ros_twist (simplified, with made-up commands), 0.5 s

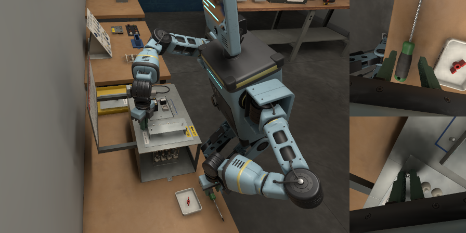R 504 63 976, -1 0 -100, -72 -69 1, 9. L 254 351 798, -14 -1 -99, 99 6 -14, 42. Base. Camera 618 822 1715, -24 -71 -66, -96 27 6

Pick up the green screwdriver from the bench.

right_twist: {linear: {x: -0.001, y: 0.001, z: 0.000}, angular: {x: 0.01, y: -0.01, z: -1.00}}
right_gripper: {position: 0.000}
left_twist: {linear: {x: -0.011, y: -0.004, z: -0.068}, angular: {x: 0.01, y: 0.00, z: -0.01}}
left_gripper: {position: 0.042}
cmd_vel: {linear: {x: 0.000, y: 0.000}, angular: {z: 0.000}}
